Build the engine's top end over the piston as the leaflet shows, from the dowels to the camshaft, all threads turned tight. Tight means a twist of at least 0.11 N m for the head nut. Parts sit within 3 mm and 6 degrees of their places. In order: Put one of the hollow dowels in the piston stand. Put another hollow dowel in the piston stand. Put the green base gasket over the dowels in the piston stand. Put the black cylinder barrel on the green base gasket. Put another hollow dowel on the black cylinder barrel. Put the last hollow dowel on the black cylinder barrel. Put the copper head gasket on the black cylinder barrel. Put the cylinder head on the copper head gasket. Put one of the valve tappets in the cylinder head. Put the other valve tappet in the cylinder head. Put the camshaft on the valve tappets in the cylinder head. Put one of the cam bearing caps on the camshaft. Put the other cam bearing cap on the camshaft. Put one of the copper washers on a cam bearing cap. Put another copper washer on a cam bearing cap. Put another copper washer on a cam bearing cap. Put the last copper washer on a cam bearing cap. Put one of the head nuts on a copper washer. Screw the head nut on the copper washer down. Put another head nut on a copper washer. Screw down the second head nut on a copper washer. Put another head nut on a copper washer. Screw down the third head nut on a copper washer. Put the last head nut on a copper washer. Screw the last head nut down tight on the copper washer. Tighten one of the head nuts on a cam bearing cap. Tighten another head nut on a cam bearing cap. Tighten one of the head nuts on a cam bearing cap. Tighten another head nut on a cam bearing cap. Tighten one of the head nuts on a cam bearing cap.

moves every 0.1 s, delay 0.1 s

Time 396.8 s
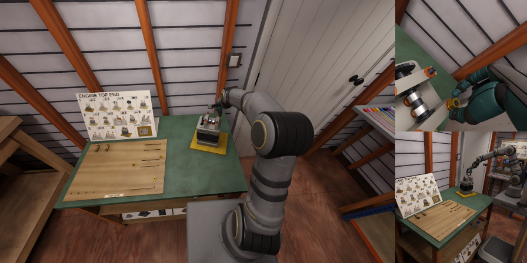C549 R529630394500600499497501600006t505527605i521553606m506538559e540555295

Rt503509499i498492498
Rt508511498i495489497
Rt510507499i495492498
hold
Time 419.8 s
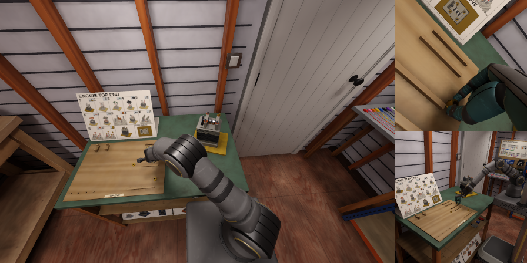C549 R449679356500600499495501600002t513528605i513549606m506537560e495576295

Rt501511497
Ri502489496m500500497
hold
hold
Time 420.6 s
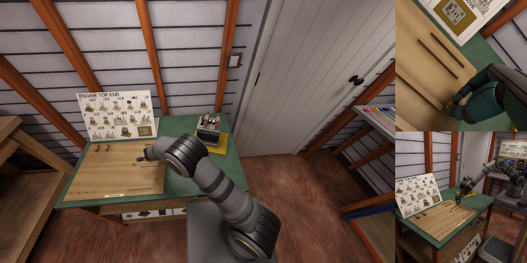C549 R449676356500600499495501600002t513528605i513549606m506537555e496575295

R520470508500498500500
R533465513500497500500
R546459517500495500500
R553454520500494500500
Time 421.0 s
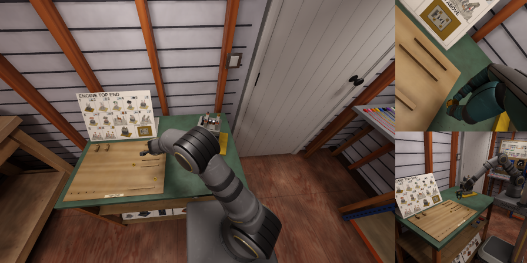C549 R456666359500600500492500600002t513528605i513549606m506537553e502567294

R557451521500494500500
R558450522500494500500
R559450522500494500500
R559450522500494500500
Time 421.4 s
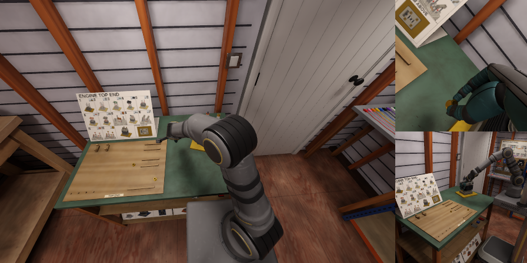C549 R475649367499600500485500599002t513528605i513549605m506537553e518556292

R559450522500494500500
R558450522500494499500
R556452522500494499500
R553456520499494500500
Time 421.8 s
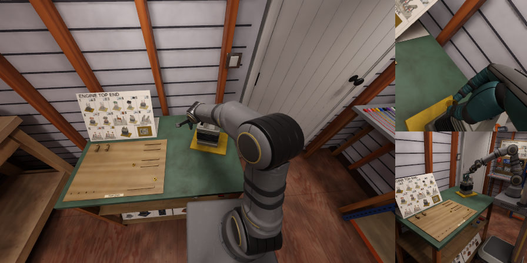C549 R494635377499600500479500598002t513528605i513549605m506537553e532553289

R546465518499494500500
R538476514500495500500
R525493510
R514506505
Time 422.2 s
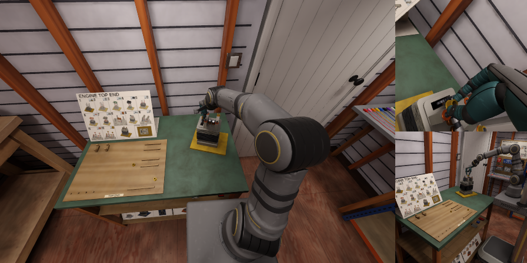C549 R509623382499600500473500596002t513528605i513549605m506537553e539551287

R505509502
hold
hold
hold
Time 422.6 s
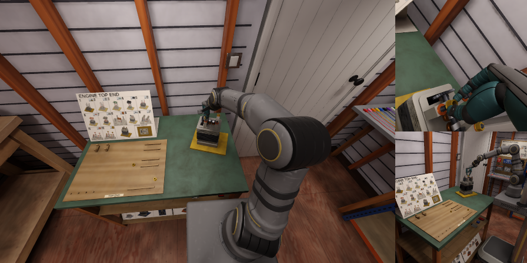C549 R511625383499600500472500596002t513528605i513549605m506537553e540552288

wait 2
R503503502498500507500
R505506503496499515500e520506509
R507508504494500521500e529509512
R508506503494500521500
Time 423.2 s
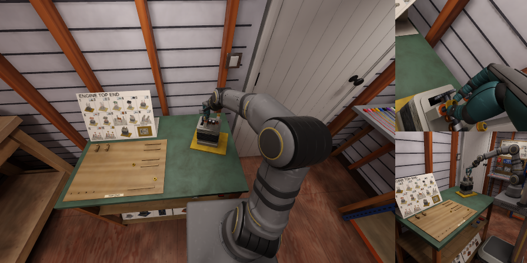C549 R513623381493600498471500596002t513528605i513549605m506537553e545549287

R505504502496500515500
R503503501
Rt502511497i501490497m500501500
R500502500
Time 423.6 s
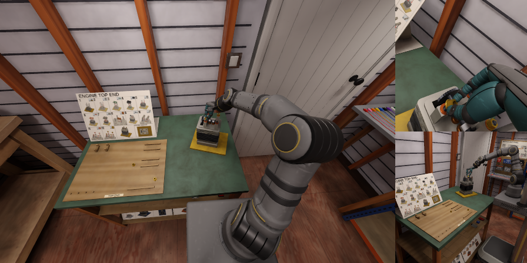C549 R513628384474596493472500596002t513528605i513549605m506537553e551555292

R499501501
R498500500
R498500500500500499500
R498500500501500498500
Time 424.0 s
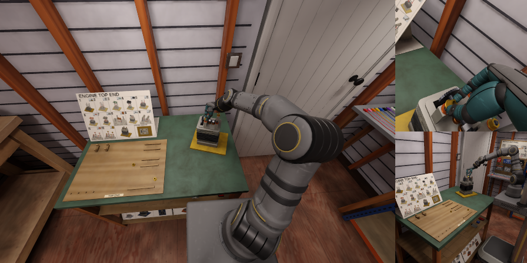C549 R512628384473596492472500596003t513528605i513549606m506538553e551555292

R498501500502500494500
R497501500503500490500
R497501499503500487500
R497501499504500486500
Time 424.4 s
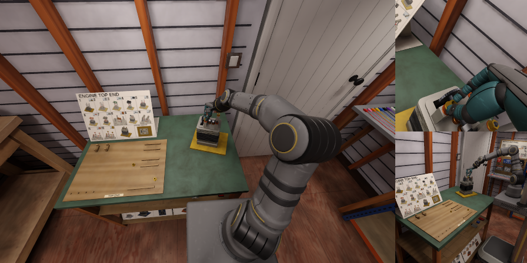C549 R512628384479598494472500596002t514528605i513548606m506538553e548554291

R498503500504500486500
R498503500504500487500
R498503500502500491500
hold
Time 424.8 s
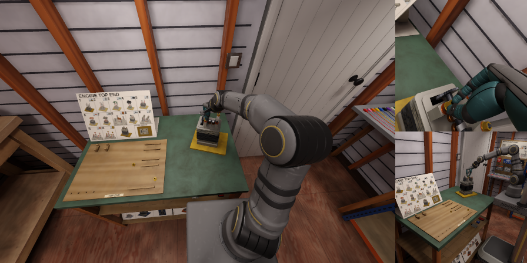C549 R511628384495600499472499596000t513529605i514545605m506538553e542553290

hold
hold
R501503500
R502503500
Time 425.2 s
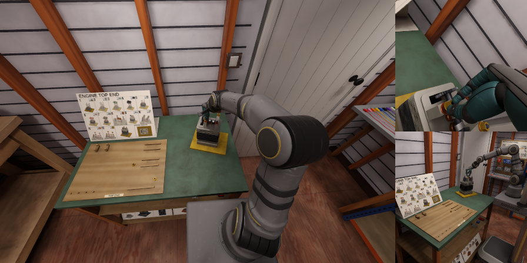C549 R511628384499600500472499596000t513529605i514545605m506538553e541552289

R502503501
hold
R501503502
hold
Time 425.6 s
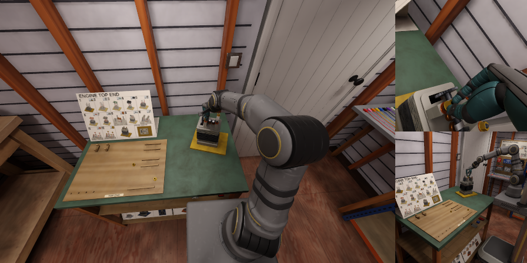C549 R511628384499600500472499596000t513529605i514545605m506538553e541552289

R500503502
R499503502
hold
R498503501
hold
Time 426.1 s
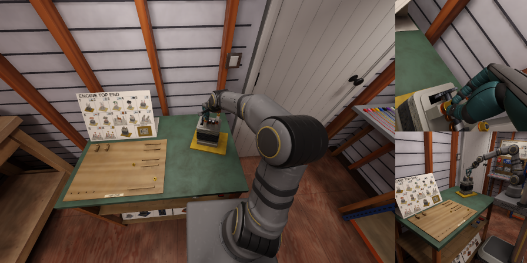C549 R511628384499600500472500596001t513528605i514544604m506538553e541552290

R498503500
hold
R499503499
hold
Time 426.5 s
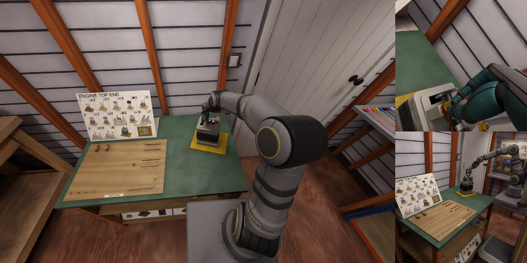C549 R511628384499600500472500596001t513528605i514544605m506538553e541552290

R500503498
R501503498
hold
R502504499
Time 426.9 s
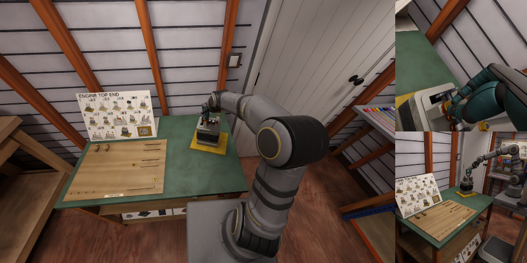C549 R511628383499600500472499596000t513529605i514545605m506538553e541552289

R502504500
hold
R502504501
hold
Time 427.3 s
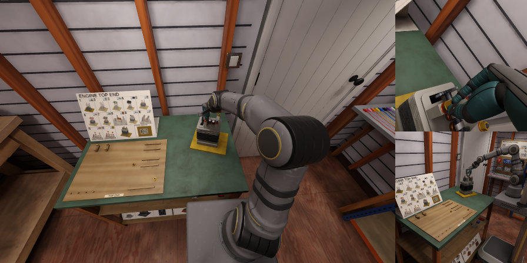C549 R511628383499600501472499596000t513529605i514545605m506538553e541552289

R502503502
R501503502
hold
R500503501
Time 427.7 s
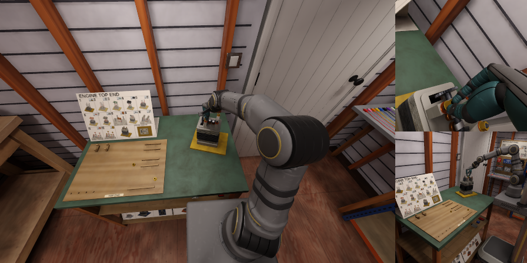C549 R512628384499600500472499596000t513529605i514545605m506538553e541552289

R499503500
hold
hold
hold
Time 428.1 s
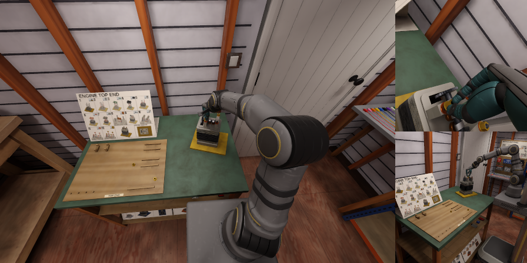C549 R511628384499600500472499596000t513529605i514545605m506538553e541552289

R500501500
R500498500
R500495501
R500493501
R500494501t500507498i501494498
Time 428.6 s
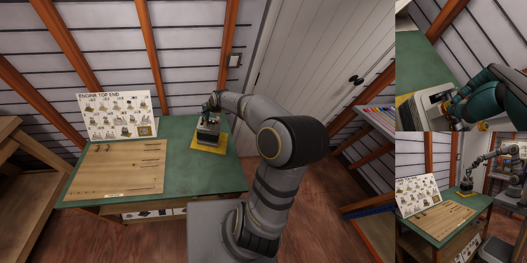C549 R511627383499600500472500596000t514532604i514543604m506538553e541552289

hold
Rt499501501i500500501m499498509
R501500500t499502501i500499501
Rt499503500
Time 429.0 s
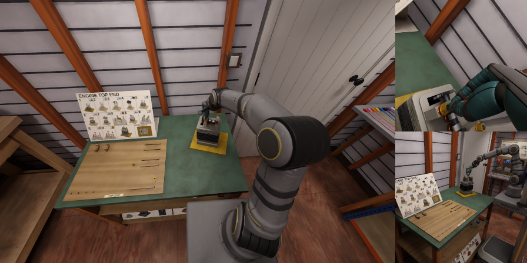C549 R511626384499600500472500596000t513533604i514543605m506537555e541552288

Rt500502499
Rt500500499i500500499
Rt500494500i499508501
Rt500490500i498514501
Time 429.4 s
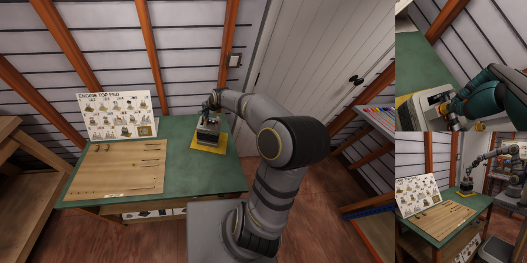C549 R511626384499600500472500596000t513533605i514543606m505536562e541552288

Rt500490500i499514500
hold
hold
hold
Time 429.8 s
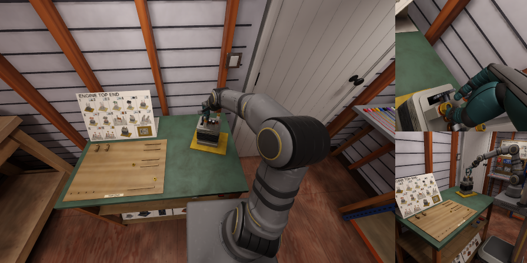C549 R511626384499600500472500596009t513523605i513554606m505536562e541552288

hold
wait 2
R500502500
R500505499
R500507498500500499500
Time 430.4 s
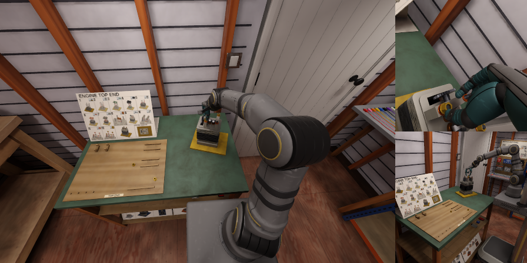C549 R511626384499600500472500596012t513522604i513557606m505536562e541552288

R500507499
R500507499
R500507500
R501505500
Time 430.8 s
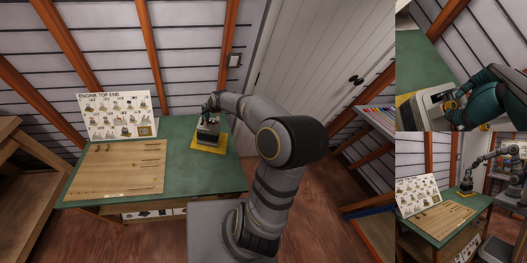C549 R511629383500600500472500596012t513522604i513557606m505536562e541552289

hold
hold
hold
Rt500505500i500496500
Rt500506500i500495500
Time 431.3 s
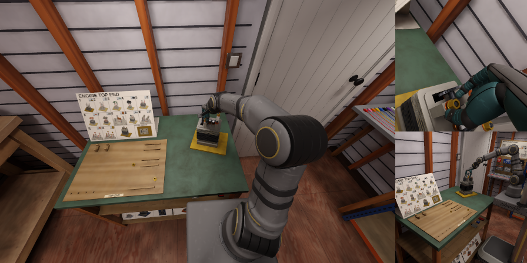C549 R511630383500600500472500596012t513522604i513557606m505536562e541552289

Ri500494500
Rt500505500i500494500
Rt500499500i500494500
Rt500499500i501494500
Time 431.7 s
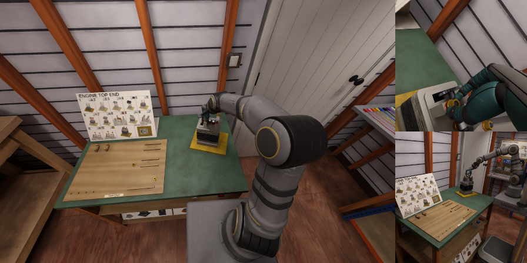C549 R511630383500600500472500596004t513527605i513551606m505536562e541552289

Rt500505498i501495498
Rt501511497i502491496m500500498
Rt501515495i502487494m501500497
hold
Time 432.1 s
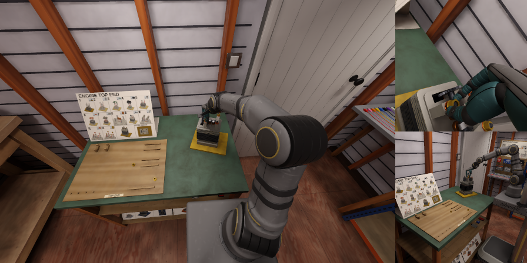C549 R511630383500600500472500596003t513527604i514549606m505536562e541552289

Ri502487495m500500497
Rm500500497
hold
Rm500500497
hold
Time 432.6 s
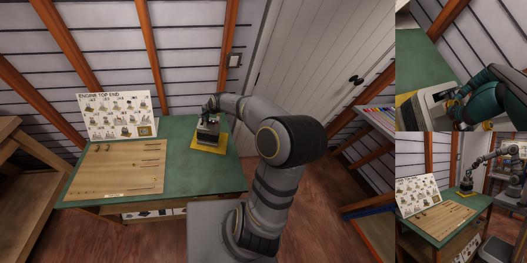C549 R511630383500600500472500596002t513528604i513548605m505536556e541552289

hold
Rm500500498
hold
hold
Rt502513496m500501499
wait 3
Rt501511496i502490496m500500501
Rt500498500i500502500m500500502
Rt499495500i500505500
Rt496496500i503503500m500500502
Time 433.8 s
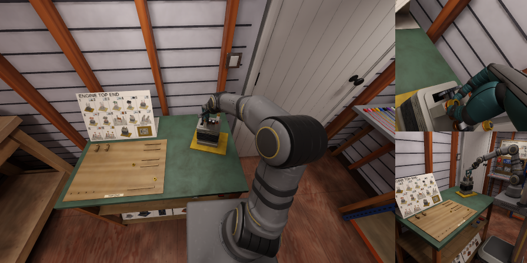C549 R511630383500600500472500596003t513528604i514549605m505537554e541552289

Rt493500500i507500500m500500502
Rt490504500i509497500
Rt492505500i508495500m500500502
Rt498507500i502493499
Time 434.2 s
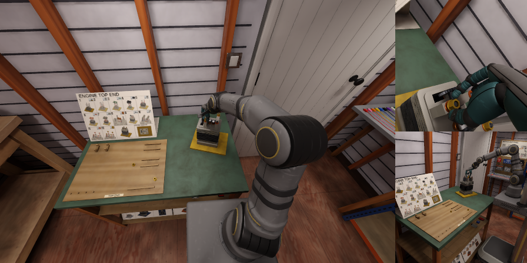C549 R511630383500600500472500596006t506525604i520551605m505537556e541552289

Rt506511499i496489497
Rt511513497i493486495
Rt513509499i495491497m500500501
Rt513508498
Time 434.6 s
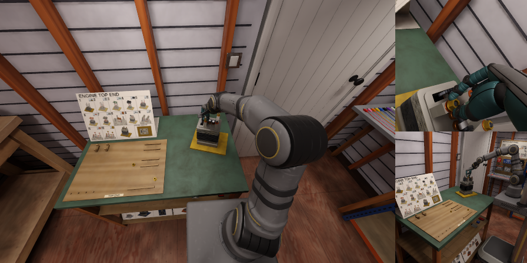C549 R511630383500600500472500596000t504532604i521544605m505537558e541552289

hold
Rt511511496
Rt510513495i497489494
Rt509514495i497488494
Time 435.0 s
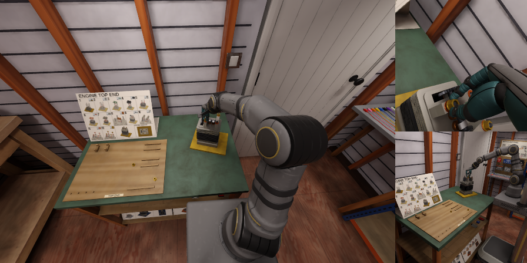C549 R511630383500600500472500596000t508529605i519546606m505537558e541552289

Rt509515495i498487494
Rt508515494
Rt507516494
R500500500t502500499i498501500
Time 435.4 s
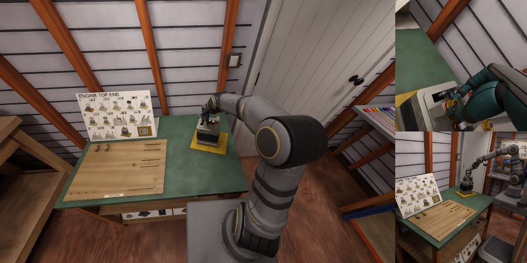C549 R511630383500600500472500596002t512528605i515548605m505537558e541552289

Rt502497500i498504500
Rt502496500i498505500
Rt499497500i501503500
Rt494499500i505501500
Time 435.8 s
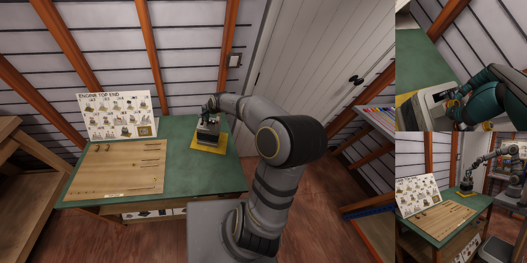C549 R511630383500600500472500596006t513525605i514551606m505537558e541552289

Rt490503500i509498500
Rt490505500i509495500
Rt495507499i505494499
Rt503509499i499491498
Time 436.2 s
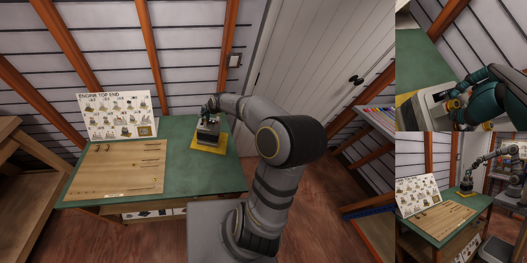C549 R511630383500600500472500596005t504526605i522551606m505537558e541552289

Rt509513498i494487496
Rt512514497i494486495
Rt512509498i496491497
Ri496492496
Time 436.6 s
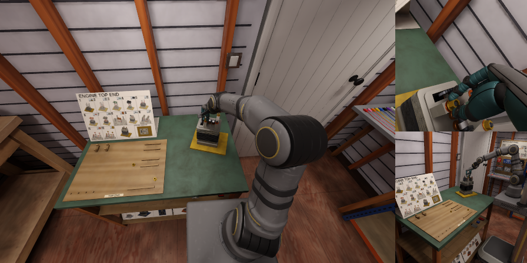C549 R511630383500600500472500596000t504531605i521543605m505537558e541552289

Rt511511497i495491495
Rt508512495
Rt507513495
Rt505514494
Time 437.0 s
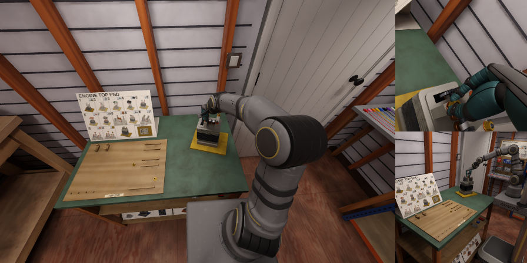C549 R512627381500600500471500596000t513529605i517545605m505537558e543549287

Rt503514494i499489495
Rt502514494
Ri500488495
Rt495494501i499504501
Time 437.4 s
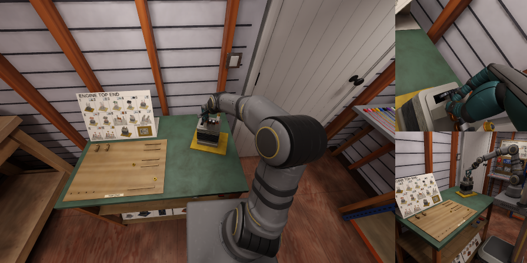C549 R512627381500600500471500596000t518532604i514546605m505537558e543549287

Rt495485504i499509501
Rt494484504
Rt490489502i503505500
Rt488498500i508500500
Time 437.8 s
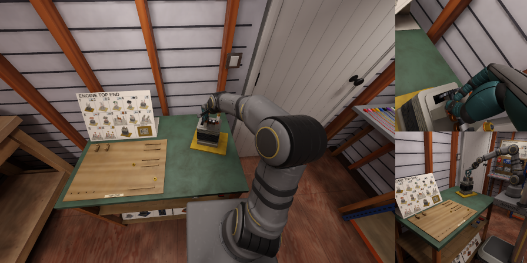C549 R512627381500600500471500596004t517528604i513551605m505537558e543549287

Rt488503500i510496500
Rt492506500i507494500
Rt499508500i501492499
Rt507512499i496488497
